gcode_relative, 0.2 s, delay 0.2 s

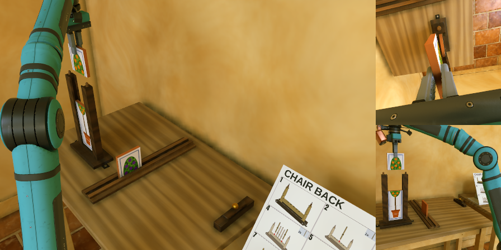R 448 628 445, 0 0 -100, -99 -15 0, 12. Camera 56 -557 911, 49 68 -55, 81 -59 0

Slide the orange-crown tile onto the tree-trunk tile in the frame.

G91 G1 X-0.1 Y0.0 Z0.0 A0.0 B0.0 C0.0 S0.1
